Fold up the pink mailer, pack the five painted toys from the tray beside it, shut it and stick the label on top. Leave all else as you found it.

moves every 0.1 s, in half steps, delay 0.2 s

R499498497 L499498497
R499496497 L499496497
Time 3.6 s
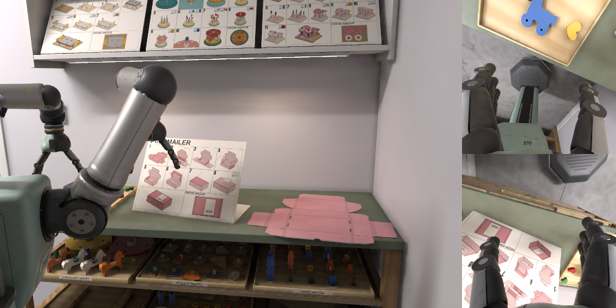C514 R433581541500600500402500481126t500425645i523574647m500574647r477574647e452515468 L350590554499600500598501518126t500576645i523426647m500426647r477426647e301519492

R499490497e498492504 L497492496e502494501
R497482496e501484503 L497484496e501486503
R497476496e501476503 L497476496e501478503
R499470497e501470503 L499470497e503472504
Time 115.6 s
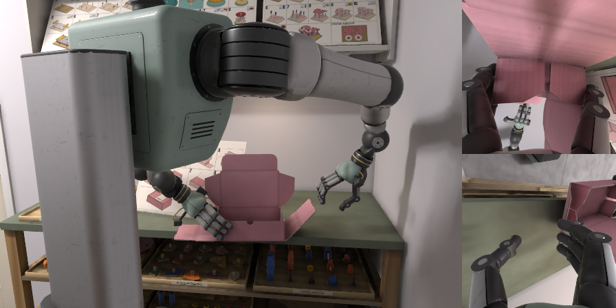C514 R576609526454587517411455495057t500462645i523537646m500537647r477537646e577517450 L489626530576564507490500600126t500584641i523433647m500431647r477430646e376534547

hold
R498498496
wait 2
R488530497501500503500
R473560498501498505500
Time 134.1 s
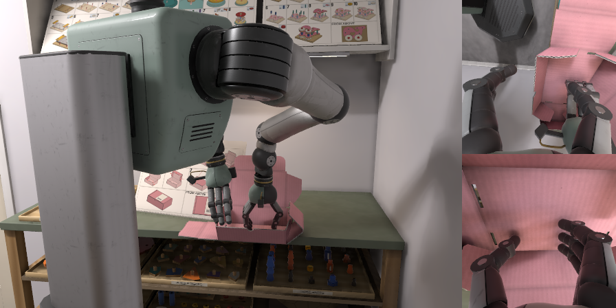C514 R520631535497599511400496508061t500460645i523539647m500539647r477539647e555527470 L494610512514599494518503598111t500556645i523461647m500427647r477420643e430514560

Rt500497500i500505502 Li500505500
Ri500506502 Lt500496500i500504500
Lt500496500
Ri500507502 Lt500496500
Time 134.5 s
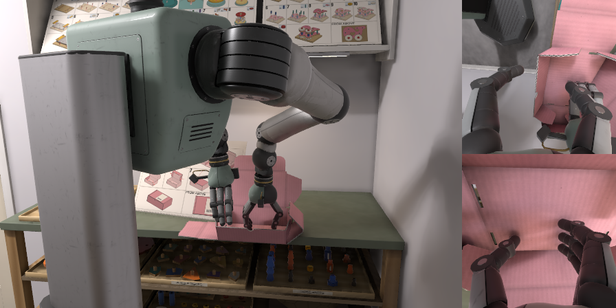C514 R520631535497599511400496508062t500460645i523538647m500539647r477539647e555527470 L493610512513599494519503598107t500552645i523470647m500427647r477420643e431514560

L502500501t500496500
hold
L502500501t500497500
Rt500497500i500507502 Lt500496500
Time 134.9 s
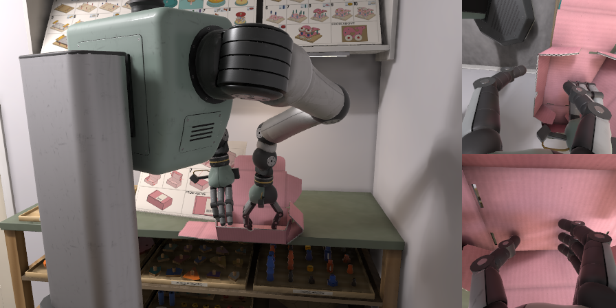C514 R520631535497599511400496508061t500460645i523538647m500539647r477539647e555527470 L494610512513599494519503598103t500548645i523472647m500427647r477420643e431514560

Ri500508501 Lt500495500
Lt500495500
Lt500495500
Lt500496500
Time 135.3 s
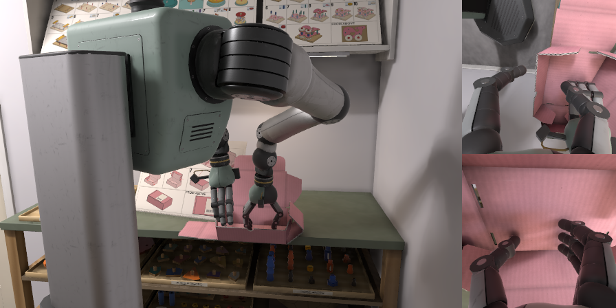C514 R520631535497599511400497508061t500460645i523539646m500539647r477539647e555527470 L494610512513599494519503598099t500544645i523472647m500427647r477420643e431514560

Ri500508502 Lt500496500
Lt500495500
Rt500496501 Lt500493500
Lt500490500
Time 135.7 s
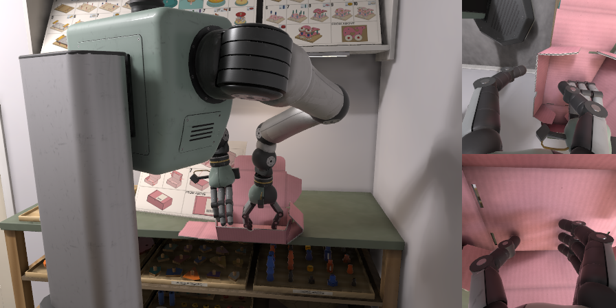C514 R520631535498599511400497508061t500460645i523539646m500539647r477539647e555527470 L494610512513599494519503598094t500540645i523472647m500427647r477420643e431514560

Lt500491499i500505499m500507502r500508504
Lt500499500i500500499m500501500r500503502
Ri500509503 Lt500499500i500499500m500503500r500505503
Lt500499500m500505499r500506501
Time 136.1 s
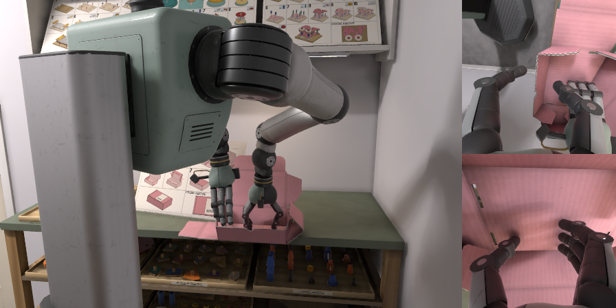C514 R520631535498599511400497508062t500460645i523539646m500539647r477539647e555527470 L494610512513599494519503598083t500531645i523474646m500431648r477424646e431514560

Lt500498500m500509500r500509501
Lm500510499r500511500
Rt500496500i500510502 Lm500510499r500510499
Lm500510500r500510500
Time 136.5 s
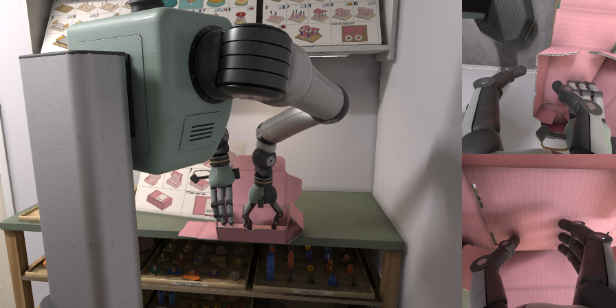C514 R520631535498599511400497508062t500460645i523538646m500539647r477539647e555527470 L494610512513599494519503598072t500530645i523472647m500441647r477435647e431514560

Lm500510500r500510500
Ri500510502 Lm500511500r500511500
Lm500512500r500511500
Ri500510502 Lm500512500r500511500
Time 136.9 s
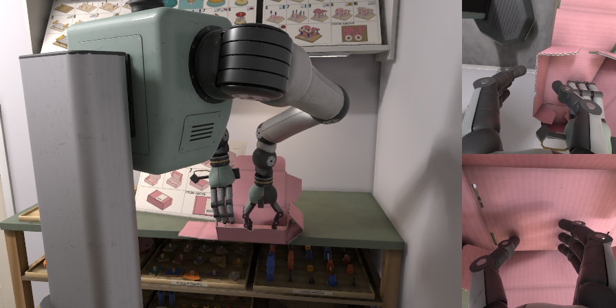C514 R520631535497599511400497508062t500459645i523539646m500539647r477539647e555527470 L494610512513599494519503598061t500530645i523472647m500452647r477446647e431514560

Ri500511502 Lm500512500r500511500
Lm500512500r500511500
Rt500496501 Lm500505500r500512500
Lm500505500r500512500
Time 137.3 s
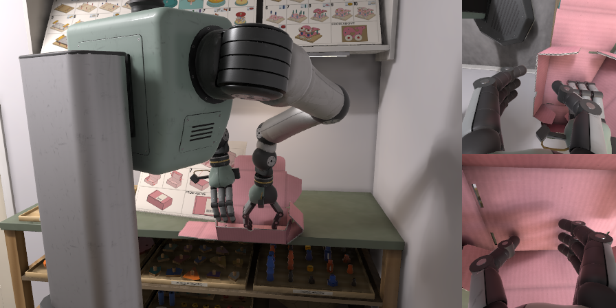C514 R520631535497599511400497508062t500459645i523539646m500539647r477539647e555527470 L494610512513599494519503598045t500530645i523472647m500467647r477461647e431514560

L500502500t500493498i500503499r500502499
L502514501t500498500i500501500m500501500r500501500
L503530502t500498500i500503500m500503500r500502500
L504540500m500505500r500505500
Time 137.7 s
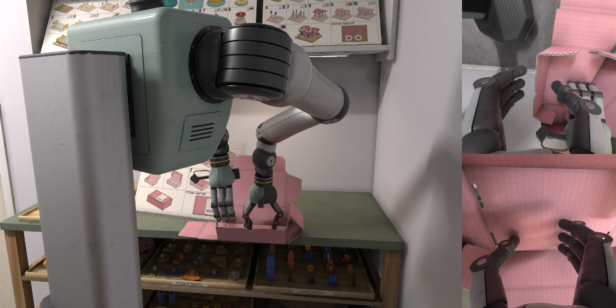C514 R520631535498599511400497508062t500459645i523539646m500539647r477539647e555527470 L494611512513599494519503598040t500527644i523473646m500470647r477467646e431514560

L506540501t500499500r500505500
L504540500500502500500r500505500
Ri500512502 L503536502t500494498i500503499m500503499r500503499
L502522501t500499500i500499500m500501500r500503500
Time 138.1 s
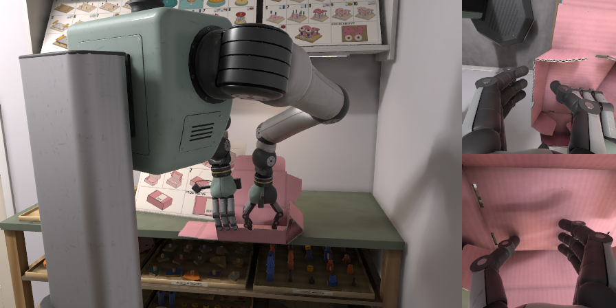C514 R520631535498599511400497508062t500459645i523539646m500539647r477539647e555527470 L495620513513599494519504598035t500527645i523475646m500474647r477472647e432520559

L500508500t500501500i500499500
Rt500496500 Lt500502501
hold
hold
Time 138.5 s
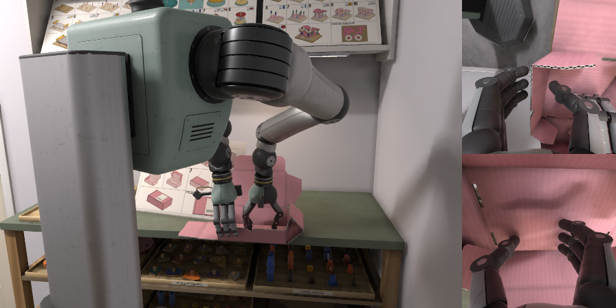C514 R520631535498599511400497508062t500459645i523539646m500539647r477539647e555527470 L495623513513599494520504598033t500526645i523475646m500475647r477475647e432522559

hold
Rt500497500 Lt500497500i500502500m500503500r500503500
Ri500512502 Lt500495500i500504500m500505500r500505500
Lt500495500m500505500r500505500
Lt500495500i500504500m500505500r500505500
Lt500495500i500504500m500505500r500505500
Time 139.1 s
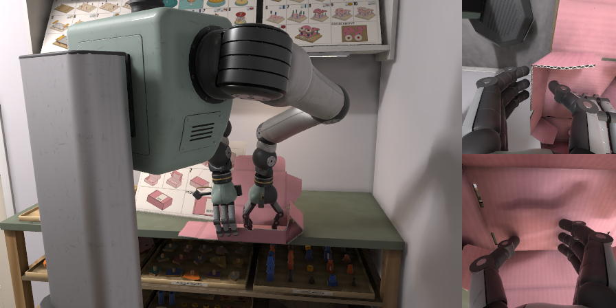C514 R520631535497599511400497508062t500459645i523539646m500539647r477539647e555527470 L495623513513599494519504598025t500522645i523478646m500480647r477479647e432522559

Lt500495500i500504500m500505500r500505500
Lt500495500i500504500m500505500r500505500
Lt500495500i500504500m500505500r500505500
Lt500495500i500504500m500505500r500505500
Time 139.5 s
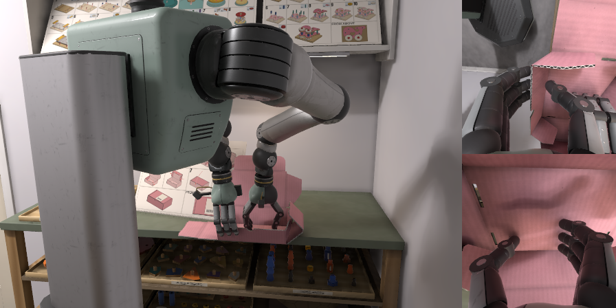C514 R520631535497599511400497508062t500459645i523539646m500539647r477539647e555527470 L495623513513599494519504598015t500518645i523482646m500485647r477484647e432522559

Lt500495500i500504500m500505500r500502500
Lt500495500i500504500m500505500r500500499
Lt500495500i500504500m500506500r500499500
Rt500497501 Lt500495500i500504500m500500499r500499500
